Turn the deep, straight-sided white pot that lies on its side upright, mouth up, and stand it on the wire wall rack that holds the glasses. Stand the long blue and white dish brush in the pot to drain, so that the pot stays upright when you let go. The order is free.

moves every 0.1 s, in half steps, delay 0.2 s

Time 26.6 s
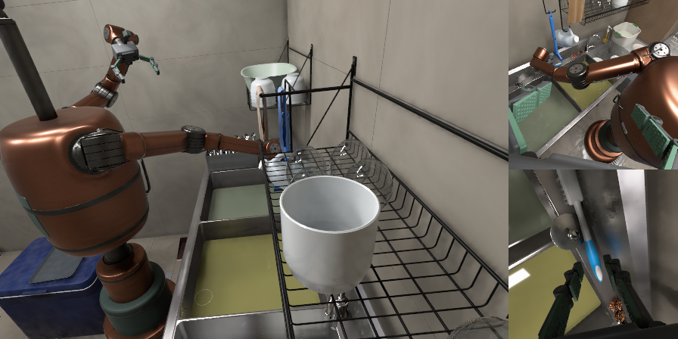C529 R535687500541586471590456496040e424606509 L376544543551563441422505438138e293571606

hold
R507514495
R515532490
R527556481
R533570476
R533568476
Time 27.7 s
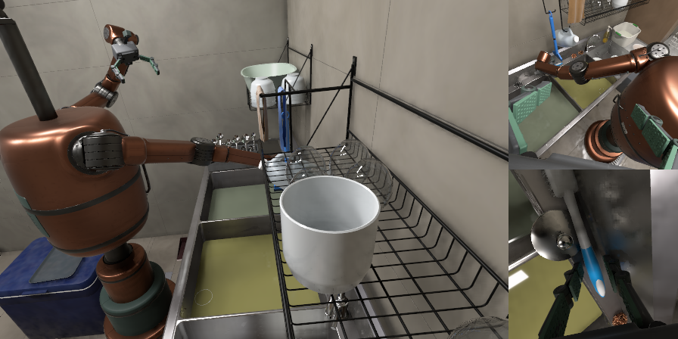C529 R542702495541587471590456495040e434616499 L376544543551563441422505438138e293571606

R504512497500500500490
R504510497500500500490
R504510497500500498490
R502508496500500498468
hold
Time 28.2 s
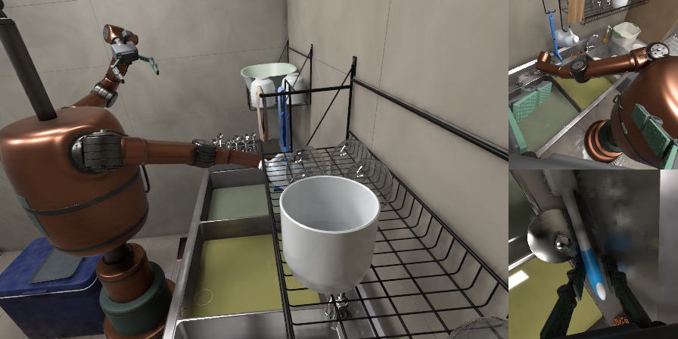C529 R543703495540587472590457495029e436617496 L375544543551563441422505438138e293571606

hold
hold
hold
hold
hold
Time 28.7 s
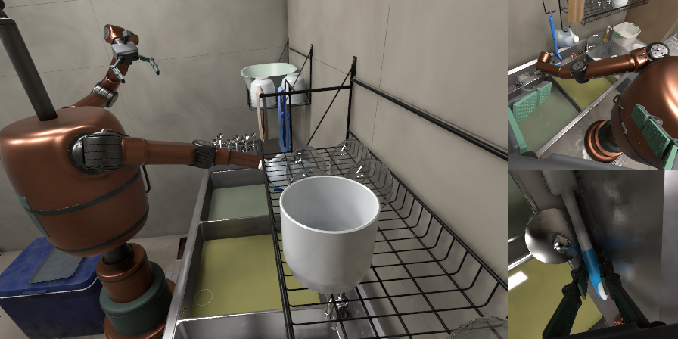C529 R543704494541587472590456495019e435618496 L375544543550563441421505438138e293571606

hold
hold
R495482505e494482515
R488460513
R471430525502500502500
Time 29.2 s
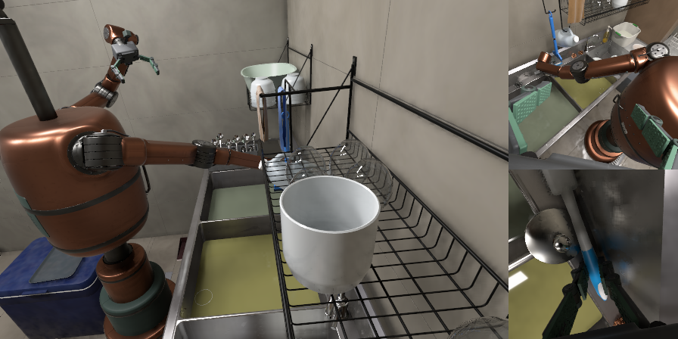C529 R543704494541587472590456495019e435618496 L375544543550563441421505438138e293571606

R450410532506498503500
R425400535509498505500e423412583
R405400536511496509500e413400582
R387410534515496512500e408396575
R373422530516494514500e405396565
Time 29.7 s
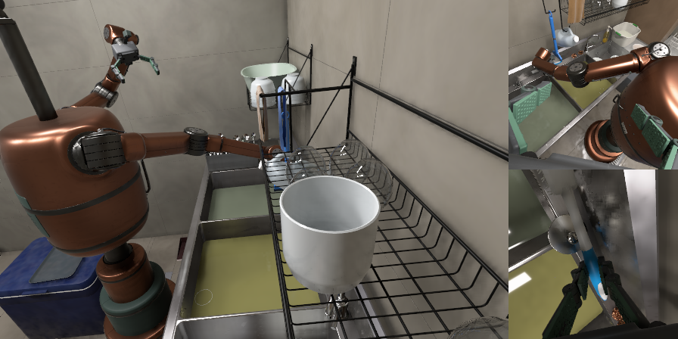C529 R535690500541588476590457495019e427607507 L376544543550563441421505438138e293571606

R366432521520494515500
R362434511520492515500
R366432491518492514500
R373426470515492512500e416404524
R386420447511492507500e430408515
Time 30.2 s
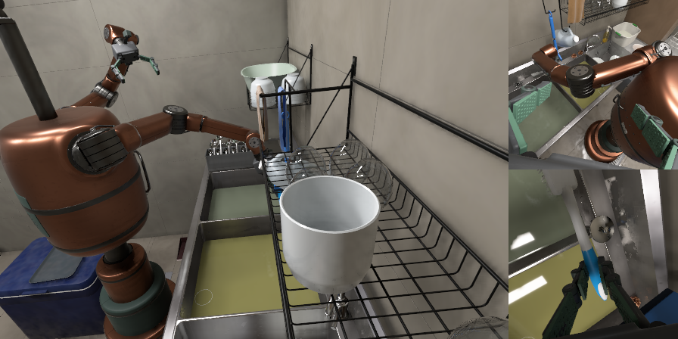C529 R510674505535593490593465495019e407587520 L376544543550563441421505438138e293571606

R400416429509492505500e436410508
R414414413506492501500e449418502
R428414398502494498500
R441414390499494496500
R450414385497494494500
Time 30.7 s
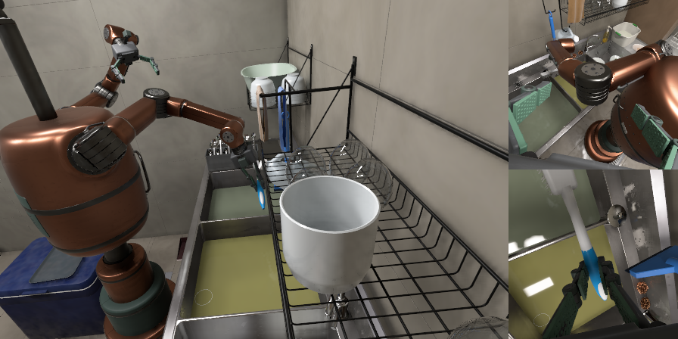C529 R488658493533594499594467498019e391569524 L375544543550563441421505438138e293571606

R456414382495494493500
R463412380495496491500e503440488
R467410381493496491500e512440485
R473408382489496489500e512438483
R477406382488496486500e514440482
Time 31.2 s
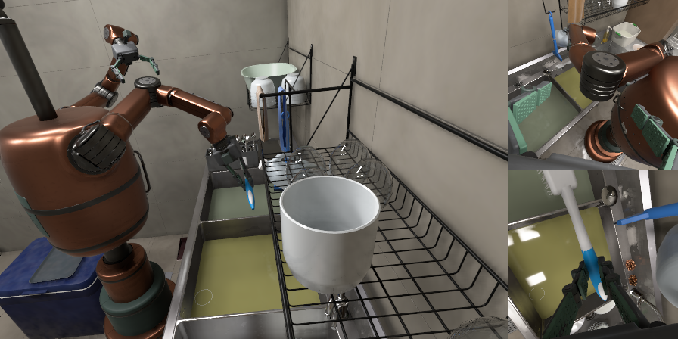C529 R479641470538592499592462502019e388557523 L375544543550563441421505438138e293571606

R479404382486496486500e514440482
R482402385484496484500e517440476
R488400386482496484500e517442478
R492398388480498483500e515442474
R498396389478498483500e518442472
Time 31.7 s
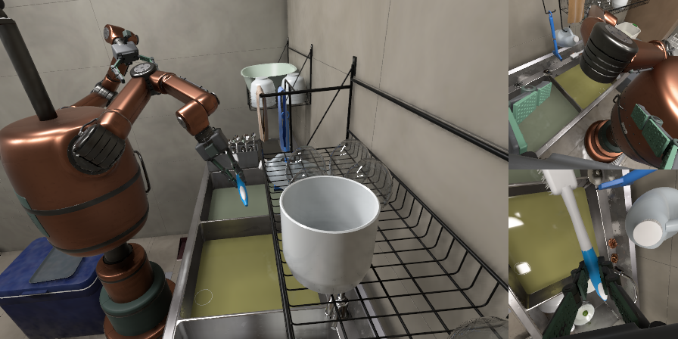C529 R474621446547588492588453509019e391544519 L376544543550563441421505438138e293571606

R502394389476498481500e518444470
R506392392474498481500e516444468
R510390392474498481500
R514390393472496480500
R519390394472496482500
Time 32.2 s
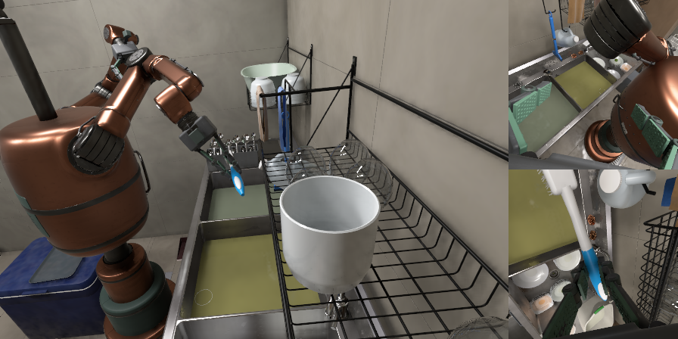C529 R474600424558579481581445519019e395531512 L376544543550563441421505438138e293571606

R525390396472496482500e524442453
R529388399472496482500
R533390401472494482500
R537388402472494484500
R541388402472494484500e528448441
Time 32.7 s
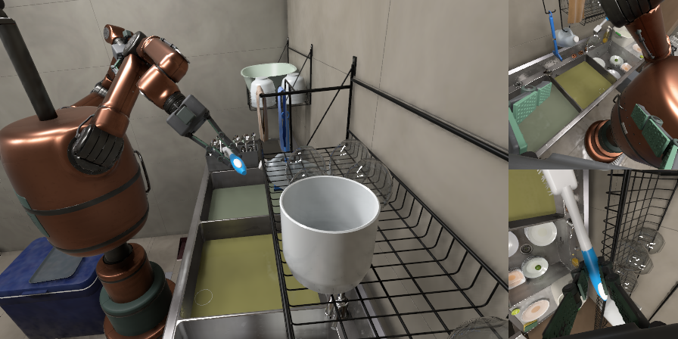C529 R479578403568567470573441533019e400518503 L376544543551563441422505438138e293571606

R545390403470494486500e528450439
R548390405470494486500e526452437
R550392406470494486500
R552392404470494486500
R555396402468494486500
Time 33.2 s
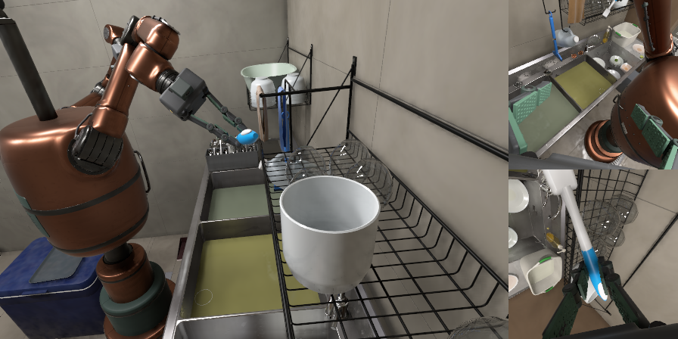C529 R487556384575553461566442548019e406508491 L376544543551563441422505438138e293571606

R555400398466496486500
R557404396465496488500e538466422
R558408394465496488500e541470418
R560410391463498489500e543476415
R560414389461498489500
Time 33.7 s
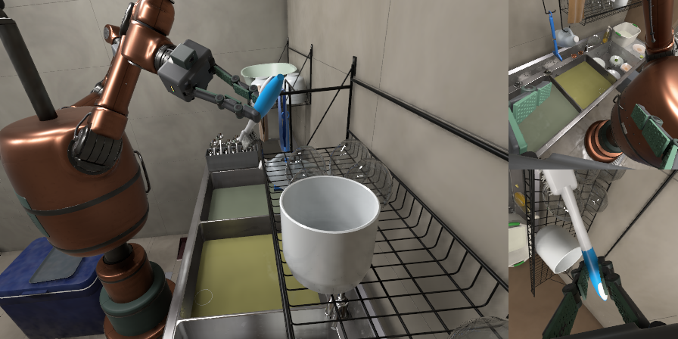C529 R498535364580537454559450563019e414500476 L376544543551563441422505438138e293571606

R563420387459500489500
R563426385459500489500
R565432381457500491500e572512406
R566442379457500491500e579524403
R565460383457502491500e585538404
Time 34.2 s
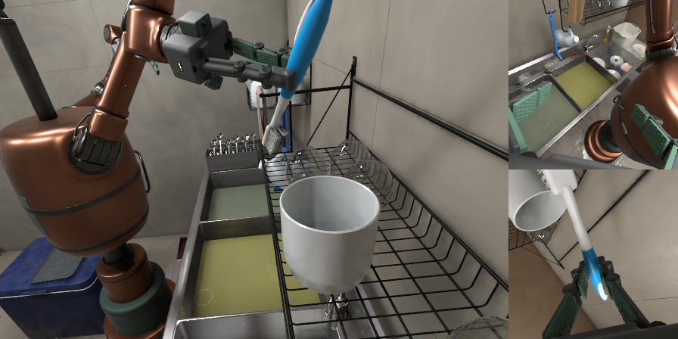C529 R511519341583519447556465575019e424497459 L376544543551563441422505438138e293571606

R560482391461502489500e588550412
R547504417467502490500e575552433
R531520445477500493500e560546453
R516520472
hold
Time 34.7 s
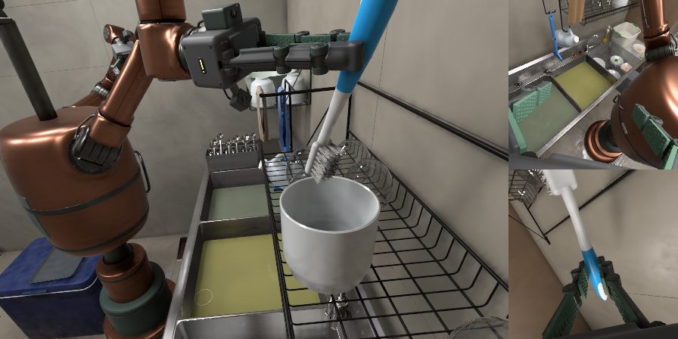C529 R523514319583500444556483581019e440504440 L376544543551563441422505438138e293571606

hold
hold
hold
hold
R500514500498500498500
R500534498
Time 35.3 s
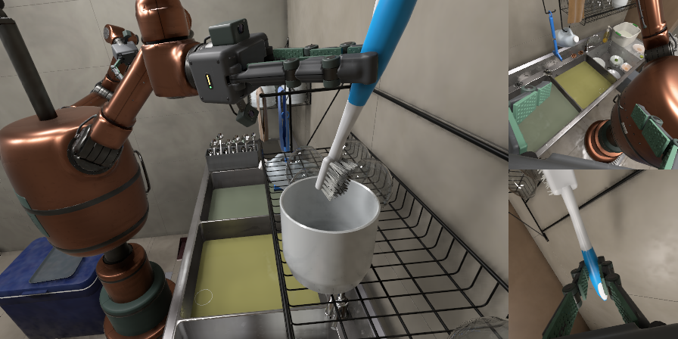C529 R524516317583497444555486582019e445508437 L376544543550563441422505438138e293571606

R502564496496500498500
R505588495496500498500e537542495
R505608493496500498500e543552491
R503616492496500498500e544556487
R503610492496500498500e542554485
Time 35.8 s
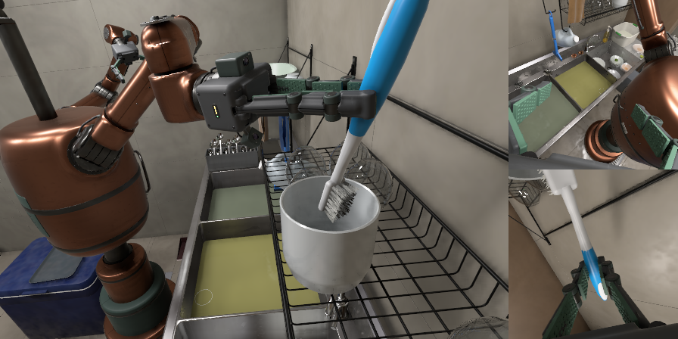C529 R525526316583495444555486582019e449512437 L376544543551563441422505438138e293571606

R503598494e535546482
R502576496498498500500e526536485
R501558496498498500500e520528486
R500544498e513520490
R500534498
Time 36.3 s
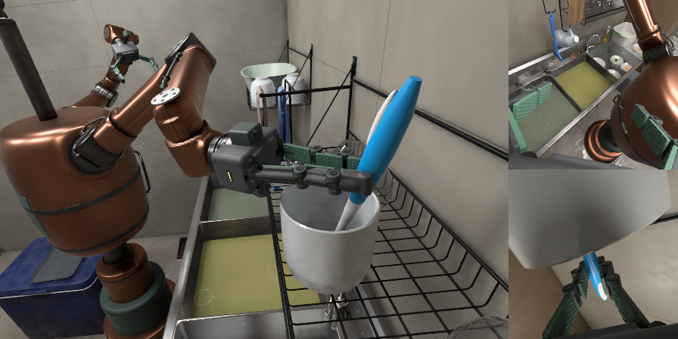C529 R526546315582492444555488583019e457523434 L376544543550563441422505438138e293571606

R500522498
R500512500
hold
hold
hold
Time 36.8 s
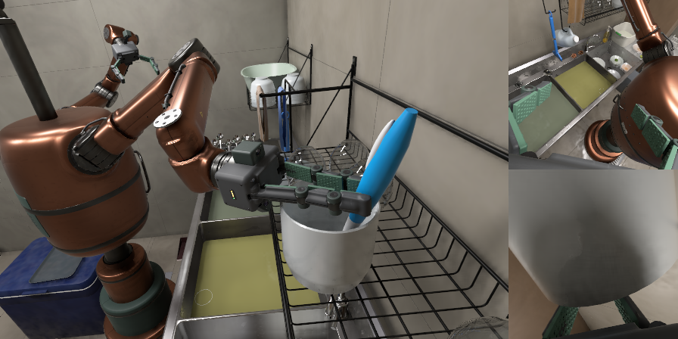C529 R526552315583492445554488583019e459526432 L376544543550563441422505438138e293571606

hold
hold
R500500502
hold
hold
R500500500500500500519
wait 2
R498500500
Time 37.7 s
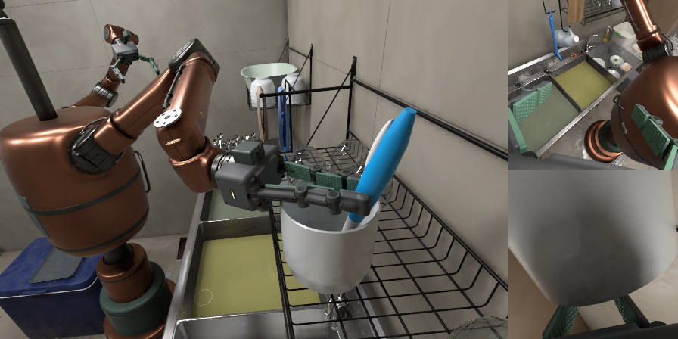C529 R526552315583492444554488583020e459526433 L376544543550563441422505438138e293571606

hold
hold
R493498505500500500540
R482498512500500500540
R465494522500500500540
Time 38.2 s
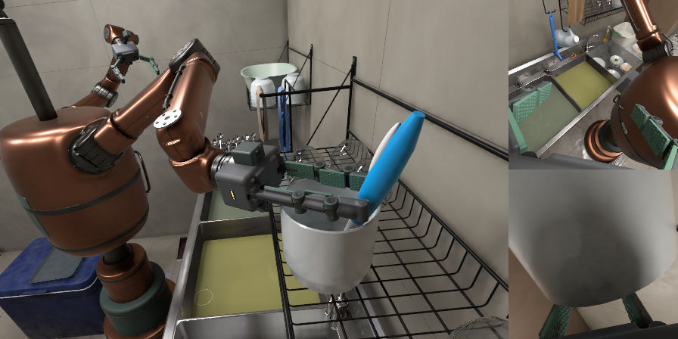C529 R526552315583492445554488583038e459526433 L376544543550563441422505438138e293571606

R447492534500502500540e488484535
R432488546500500500540e482476546
R416486556500500500540e475472553
R403480564500500500540e470472559
R399476568500500500540e466470564
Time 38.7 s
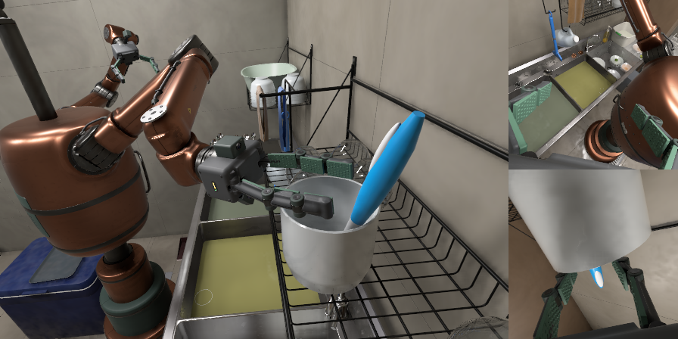C529 R517551321583492444555488583071e457524438 L376544543550563441421505438138e293571606

R401474566500500500540e466470562
R410474561500500500540e467474554
R423476549500500498536e470478545
R443480537
R463488524
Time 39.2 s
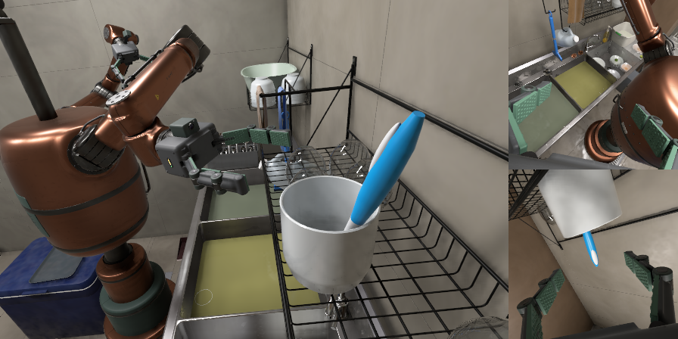C529 R498546334582492444555488583115e451518450 L376544543550563441421505438138e293571606

hold
hold
R498498500
hold
hold
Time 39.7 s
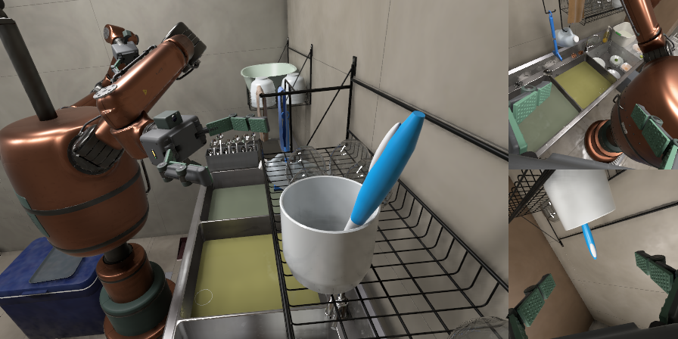C529 R492544338582492444555488583138e448516455 L376544543550563441421505438138e293571606

hold
hold
hold
hold
hold
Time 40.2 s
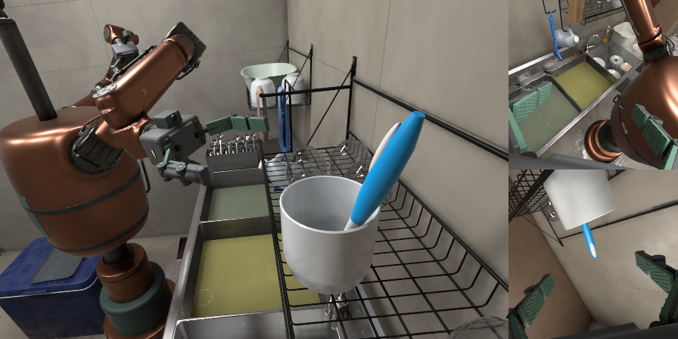C529 R492544338582492444555488583138e448516455 L376544543550563441422505438138e293571606

hold
hold
hold
hold
hold
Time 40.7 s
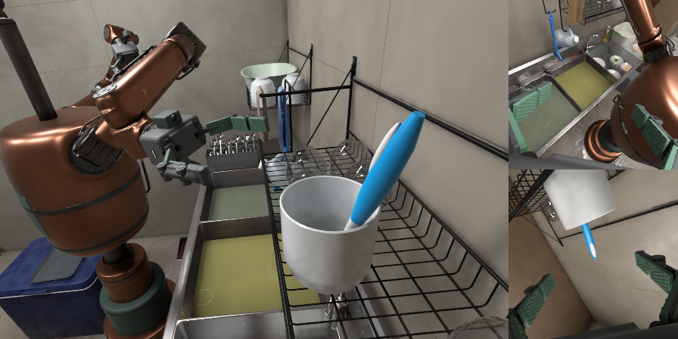C529 R492544338582492444555488583138e448516455 L376544543550563441422505438138e293571606

done
